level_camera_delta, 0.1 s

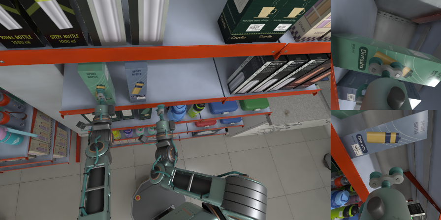R 58 630 246, -14 -1 99, 0 -100 -1, 40. L -180 635 301, -14 0 99, -1 -100 0, 40. Camera 760, 12 93 35, 99 -13 0

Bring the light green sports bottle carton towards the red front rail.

R500500500500500500500 L500500499
